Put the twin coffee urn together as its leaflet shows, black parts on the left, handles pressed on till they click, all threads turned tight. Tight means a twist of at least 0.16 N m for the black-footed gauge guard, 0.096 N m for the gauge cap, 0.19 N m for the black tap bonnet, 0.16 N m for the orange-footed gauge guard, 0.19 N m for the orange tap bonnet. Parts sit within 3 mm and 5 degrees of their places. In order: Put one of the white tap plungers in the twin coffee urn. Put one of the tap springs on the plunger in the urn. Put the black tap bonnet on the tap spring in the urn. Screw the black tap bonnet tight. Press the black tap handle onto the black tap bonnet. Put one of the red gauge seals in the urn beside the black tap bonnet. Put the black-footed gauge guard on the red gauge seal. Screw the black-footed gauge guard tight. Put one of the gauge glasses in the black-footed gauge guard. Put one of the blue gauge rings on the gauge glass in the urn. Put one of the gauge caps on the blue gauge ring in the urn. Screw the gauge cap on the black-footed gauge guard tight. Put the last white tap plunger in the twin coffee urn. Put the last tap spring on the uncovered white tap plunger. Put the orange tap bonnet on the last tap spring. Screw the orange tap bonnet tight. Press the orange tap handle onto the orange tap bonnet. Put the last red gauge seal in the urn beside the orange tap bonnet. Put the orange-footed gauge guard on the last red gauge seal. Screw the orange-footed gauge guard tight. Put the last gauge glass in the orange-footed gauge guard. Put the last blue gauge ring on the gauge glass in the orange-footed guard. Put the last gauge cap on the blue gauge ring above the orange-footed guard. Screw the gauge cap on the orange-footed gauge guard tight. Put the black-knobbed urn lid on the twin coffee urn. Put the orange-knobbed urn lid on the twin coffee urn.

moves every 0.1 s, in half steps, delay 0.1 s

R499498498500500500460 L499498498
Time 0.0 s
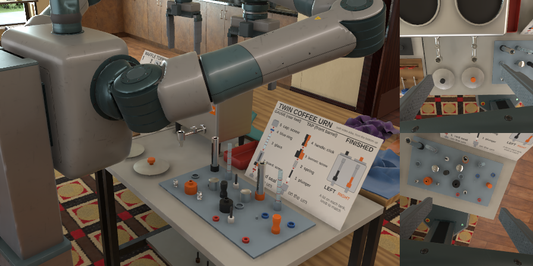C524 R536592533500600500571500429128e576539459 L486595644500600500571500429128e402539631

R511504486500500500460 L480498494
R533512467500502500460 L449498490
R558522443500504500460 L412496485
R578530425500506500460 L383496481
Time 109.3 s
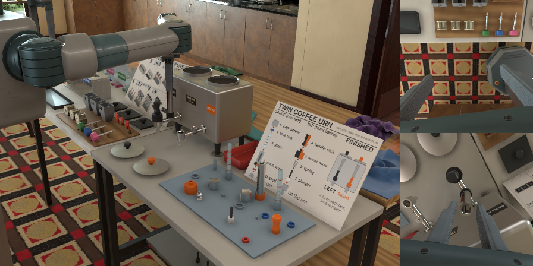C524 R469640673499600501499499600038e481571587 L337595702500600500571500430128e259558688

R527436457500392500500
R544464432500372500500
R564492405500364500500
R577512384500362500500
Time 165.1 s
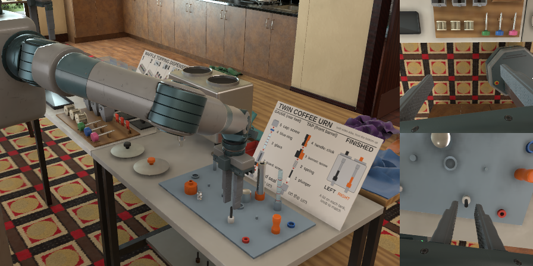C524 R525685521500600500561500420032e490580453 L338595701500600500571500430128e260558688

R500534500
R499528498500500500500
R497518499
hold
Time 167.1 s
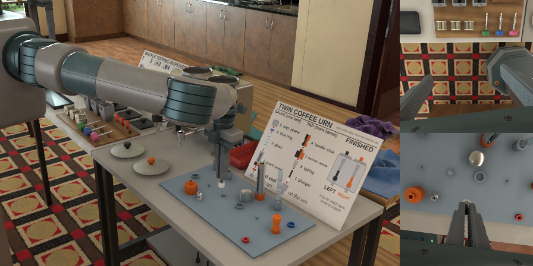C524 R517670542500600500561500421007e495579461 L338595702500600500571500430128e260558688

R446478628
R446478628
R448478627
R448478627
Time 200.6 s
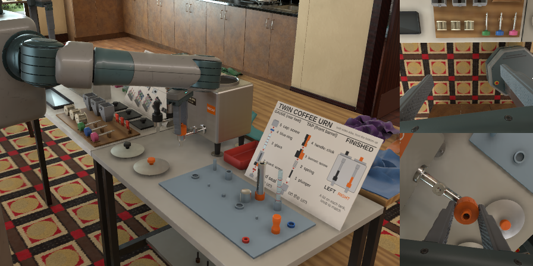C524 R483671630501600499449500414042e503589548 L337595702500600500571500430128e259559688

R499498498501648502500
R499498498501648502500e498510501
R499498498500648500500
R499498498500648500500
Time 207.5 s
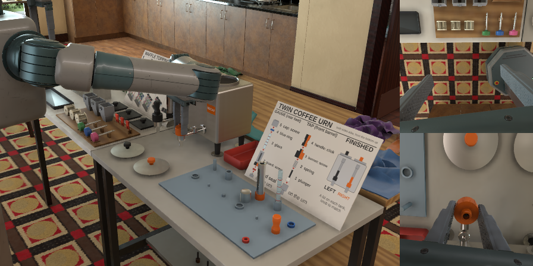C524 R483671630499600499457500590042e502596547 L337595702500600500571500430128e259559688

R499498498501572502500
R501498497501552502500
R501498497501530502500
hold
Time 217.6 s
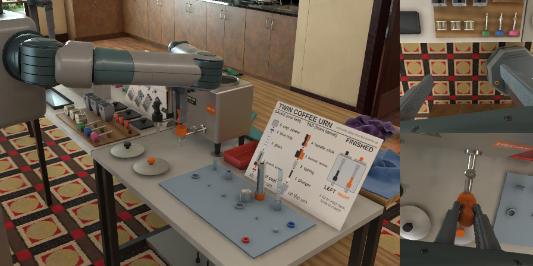C524 R483660630501600501561500420025e504587547 L337595702500600500571500430128e259559688

R499524498
R499522498
R501518497
R501516497
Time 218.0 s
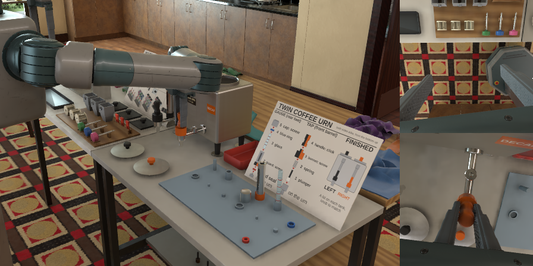C524 R483664630500600501561500420025e503589547 L337595702500600500571500430128e259559688

R501520497
hold
R501518497
R501506497
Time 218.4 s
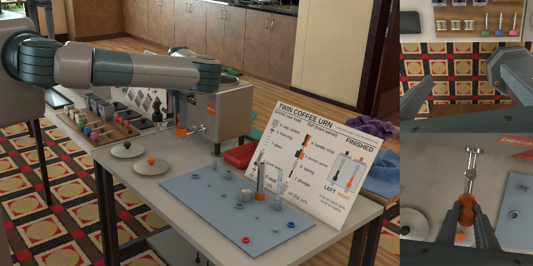C524 R483665630501600501561500420025e503590547 L337595701500600500571500430128e259558688

R501496497
R501494497
hold
hold
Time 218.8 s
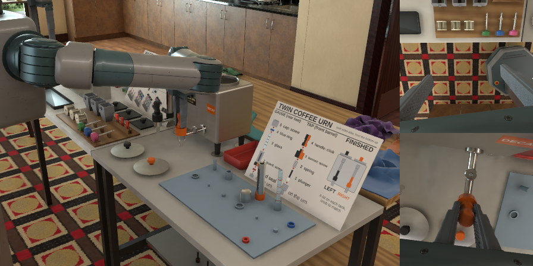C524 R483665630500600501561500420025e503590547 L338595702500600500571500430128e260559688

hold
hold
hold
R499498498
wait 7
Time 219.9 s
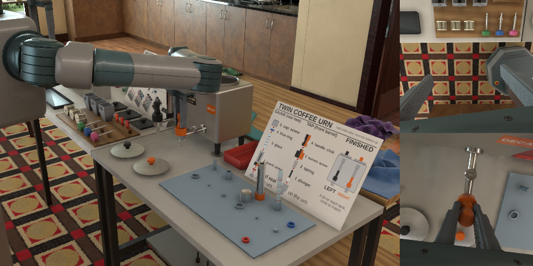C524 R483665630501600501561500421025e503590547 L338595702500600500571500430128e259559688

R501498497500500500513
hold
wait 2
R498492496
R500462496
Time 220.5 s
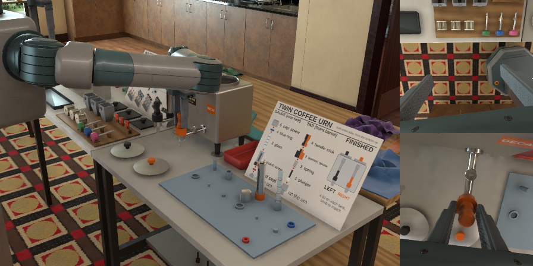C524 R483664630501600501561500421038e503590547 L337595702500600500571500430128e259559688

R500428496
R502392495
R506382484501502497500
R520402451501506497500
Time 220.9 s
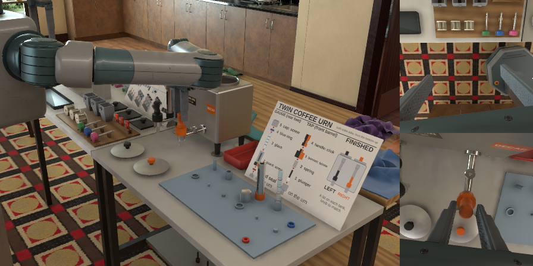C524 R483652629501600501561500420038e505582546 L337595702500600500571500430128e259559688

R534440414503508497500
R544484385503508497500
R549512372503506497500
R549532370501506497500
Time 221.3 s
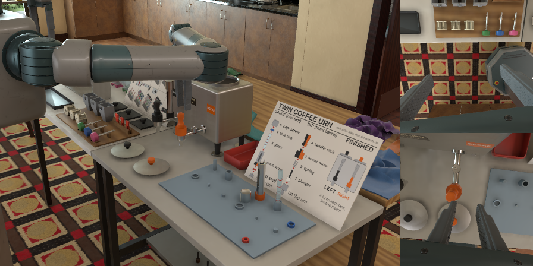C524 R488643619503600503558500418038e508578534 L337595702500600500571500430128e259559688

R547542371499506498500
R546546374499506498500
R548548373501506497500
R548548373501506497500e486508368
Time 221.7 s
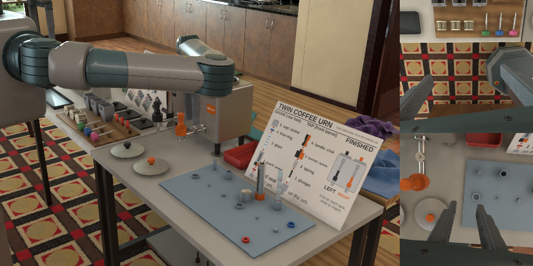C524 R496649598505600503555500416038e509581512 L338595702500600500571500430128e259559688

R548548373501508497500
R548548373501506497500
R548548375501506497500
R548546375501506497500
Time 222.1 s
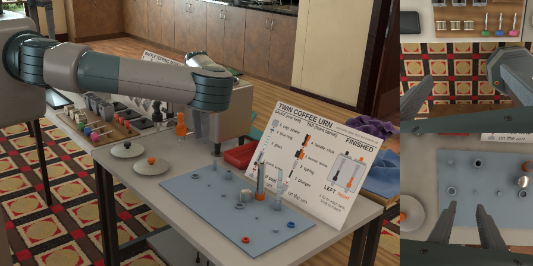C524 R505658574506600504551500414038e505583484 L338595701500600500571500430128e259559688

R548546375501508497500
R548548373503508497500
R548548373503506497500
R548548373502506495500
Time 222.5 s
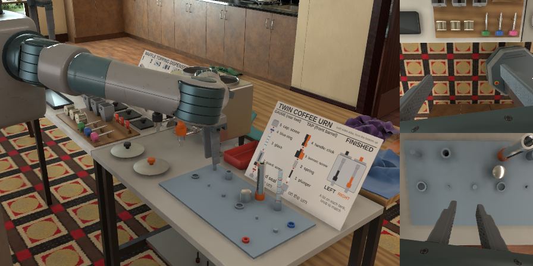C524 R513667554508600505548501412038e497582465 L338595701500600500571500430128e259558688

R548546375500506496500
R547546375500508496500
R548546375
R548546373501506497500
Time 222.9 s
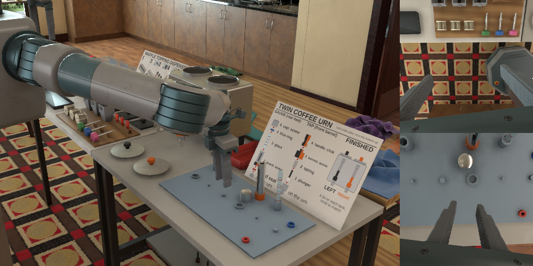C524 R521674535510599505545500411038e491580454 L338595701500600500571500430128e260558688

R548548373501506497500
R546550374503506497500
R545550381502506495500
R540550394502506495500
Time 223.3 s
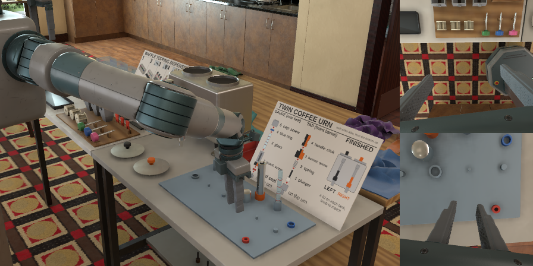C524 R530684512511599506542501409038e483576443 L338595701500600500571500430128e260558688

R531546418500506496500
R521532449500506496500
hold
R502504490
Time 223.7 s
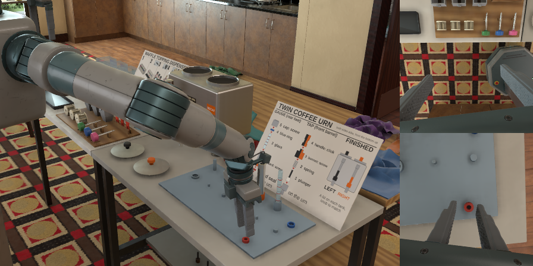C524 R535690500513599506539501408038e481576441 L338595701500600500571500430128e260558688

hold
hold
hold
hold
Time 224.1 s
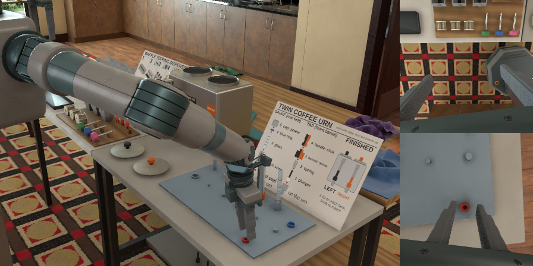C524 R535691499514599506538500408038e481576441 L338595701500600500571500430128e260558688

R498498501
R496498502
hold
R496498502
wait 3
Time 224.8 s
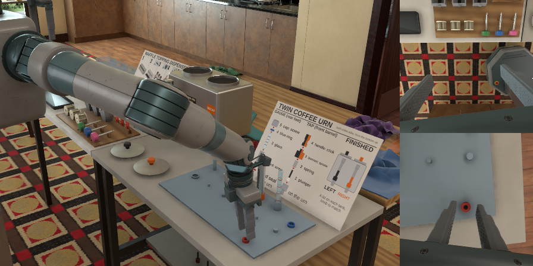C524 R535691499514599506538500408038e481576441 L338595701500600500571500430128e260558688

R497512499
R495526498
R495534498
R496532500
R497520499
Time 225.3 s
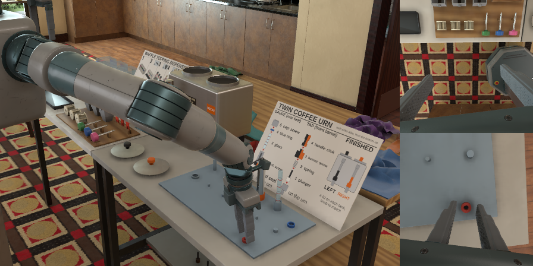C524 R535695499514599506538500408038e482577442 L338595701500600500571500430128e260558688

hold
hold
hold
R497498499500500500462
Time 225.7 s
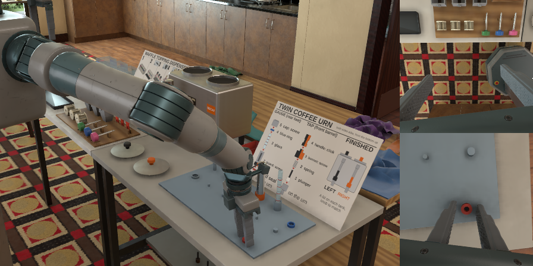C524 R535697499514599506538500408038e483578443 L338595701500600500571500430128e260558688

hold
hold
hold
R499482498
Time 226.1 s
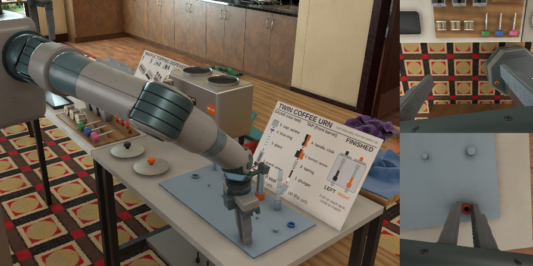C524 R534697499514599506538500408019e483578443 L338595701500600500571500430128e260558688

R499452498
R496422511500498500500
R489404534500496500500
R480410566500492500500
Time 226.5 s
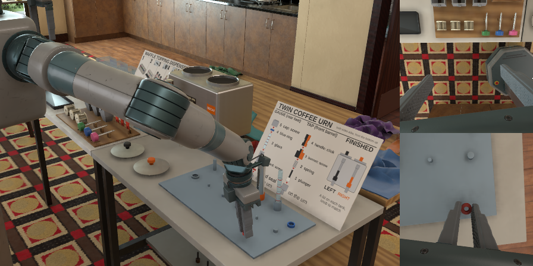C524 R534689500514599506538500408019e481576441 L338595701500600500571500430128e260558688

R471430597500492500500
R464452620
R463466631500494500500
R461474636501494502500e555530567
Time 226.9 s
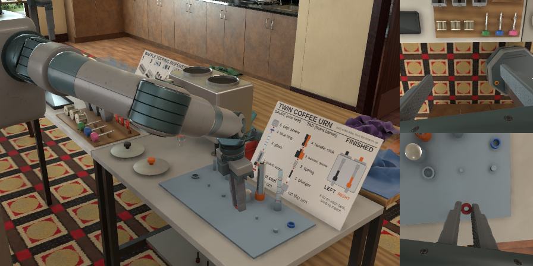C524 R529678519514599507542500409019e484577445 L338595701500600500571500430128e260558688

R461476636500494500500e560526578
R459478637500494500500e559526587
R459478637500492500500
R459478637500492500500
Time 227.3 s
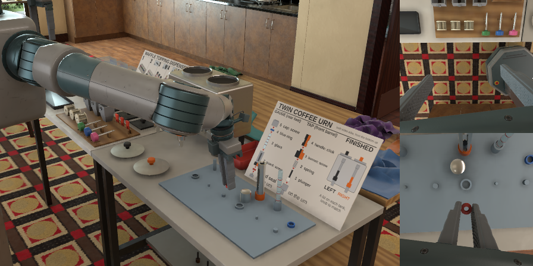C524 R522674542514599507546500411019e494581458 L338595701500600500571500430128e260558688

R459480637503492501500
R459478637502492499500
R461480636e547522622
R459480637500494500500e544516630
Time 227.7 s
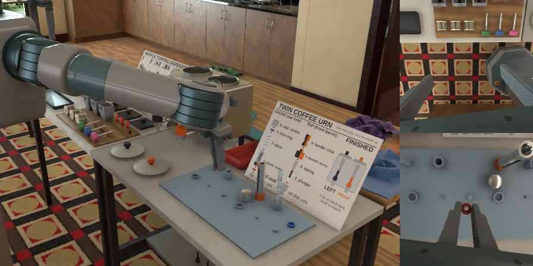C524 R517671562513599508549500413019e500585471 L338595701500600500571500430128e260558688

R461480636500494500500
R459478637500492500500
R459478637502492499500
R459478637502492499500
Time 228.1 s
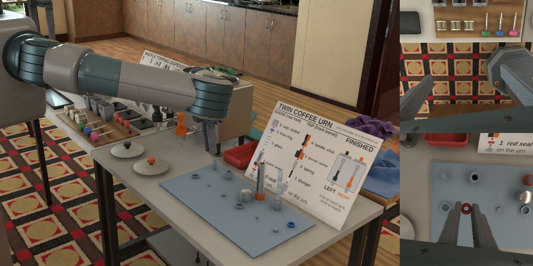C524 R509668588513599508553500415019e507588499 L338595702500600500571500430128e260558688

R460480635502492499500
R461480636
R461480636502494499500
R459482637502494499500
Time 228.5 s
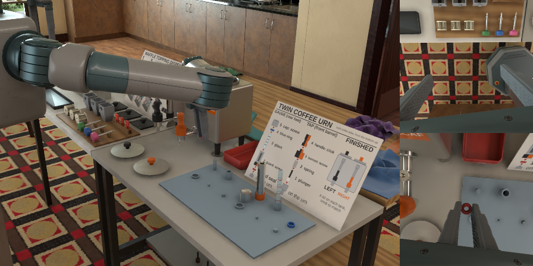C524 R504665608513599509556500417019e508589516 L338595702500600500571500430128e259558688

R460482635502494499500
R463488627502494499500e474496635
R467498612502492499500
R476504581
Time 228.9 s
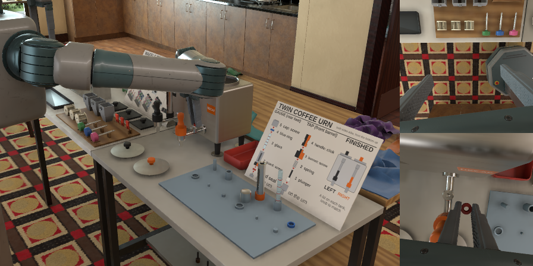C524 R497663633512599509559500419019e504589543 L337595702500600500571500430128e259558688

R485504544
R494500516502498499500
hold
hold
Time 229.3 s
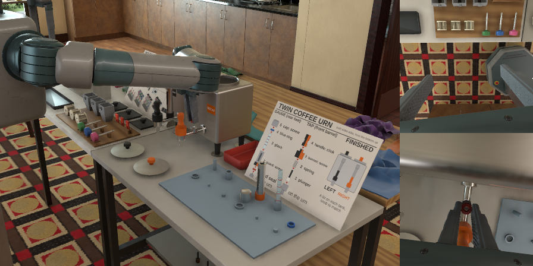C524 R495664639513599510561500420019e503590549 L337595702500600500571500430128e259558688

hold
hold
hold
hold
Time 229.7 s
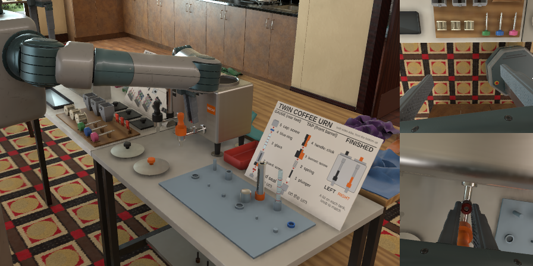C524 R495664639513599510561500421019e503590549 L337595702500600500571500430128e259558688

R502498495
hold
hold
hold
R502508499
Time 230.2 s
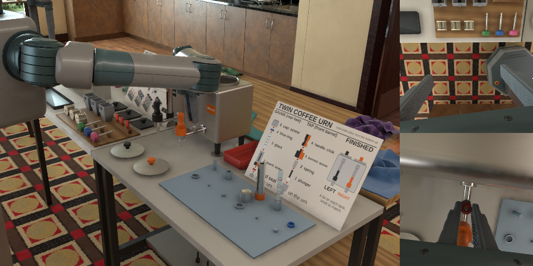C524 R495664639513599510561500421019e503590549 L337595702500600500571500430128e259558688

R502518499
R502526499
R502528499
R501524497
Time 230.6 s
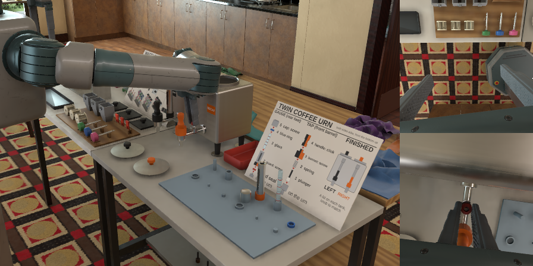C524 R495667639512599510561500421019e502591549 L337595702500600500571500430128e259559688

R501518497
R501510497
hold
hold
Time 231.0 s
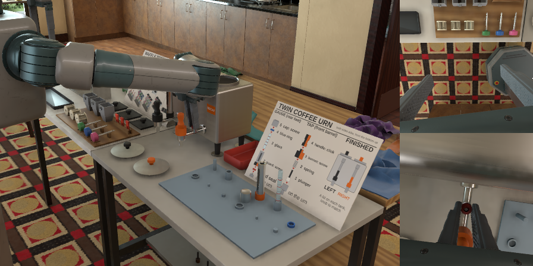C524 R495670639513599510561500421019e502593549 L337595702500600500571500430128e259558688

hold
R501500497500500500514
hold
hold
R498498496
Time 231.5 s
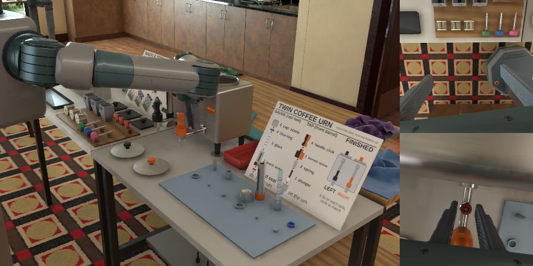C524 R496670639512599510561500421033e502593549 L338595702500600500571500430128e259558688

R498482496
R498452496
R512432479499502503511
R533430448498504505500
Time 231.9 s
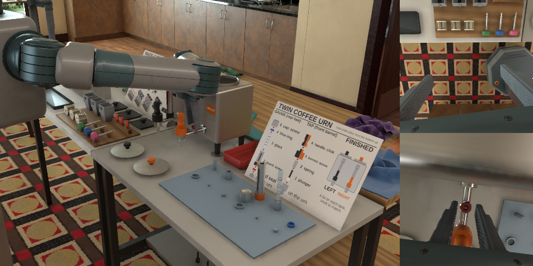C524 R496665639512599510561500421035e503590548 L337595702500600500571500430128e259558688

R555448413494506507500
R569466392496506506500
R576482382496504506500
R577492379497504503500
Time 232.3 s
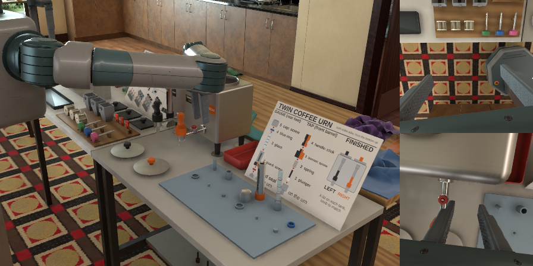C524 R506658623509599507558501419044e507586533 L338595702500600500571500430128e259558688

R578496381497504503500
R578498381495504504500
R577498379495506504500
R579500378495506504500
